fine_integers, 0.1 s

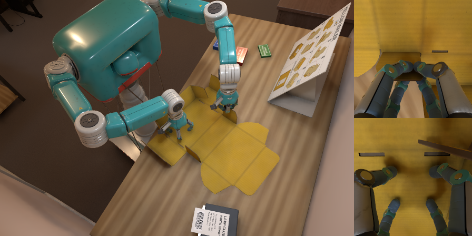R 464 -75 15, 1 3 -100, -68 74 1, 64, tips 0 -38 123, 39 0 122, 0 39 123, -38 0 123. L 575 108 62, 0 0 -100, -73 -68 0, 7, tips 0 10 123, 9 0 124, 0 -10 124, -11 0 124. Base. Camera 890 -416 939, -43 34 -83, 75 66 -12
46406,-7511,1526,-11335,29143,337,6360,0,-3840,12304,3855,0,12233,0,3859,12297,-3843,0,12291,57474,10836,6210,-28779,12505,-45,720,0,1027,12326,910,0,12445,0,-1033,12404,-1063,0,12398,0,0,0

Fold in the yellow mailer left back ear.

46388,-7580,378,-11329,29071,577,6466,0,-3942,12352,3876,0,12460,0,3870,12300,-3853,0,12284,57572,10806,6126,-28781,12510,-16,0,0,-452,11632,-779,0,11282,0,729,11251,1059,0,11204,6,0,-3
